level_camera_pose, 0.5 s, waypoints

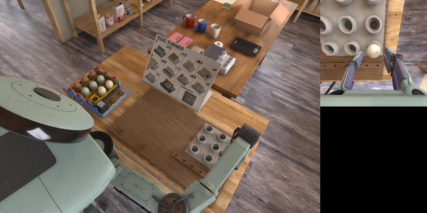R 342 893 367, 0 100 0, 79 0 -61, 57. Base. Camera 985, 3 80 60, 100 -4 0
R586723342500600500579500439057 B500500500

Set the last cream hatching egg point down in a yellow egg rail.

R586732341
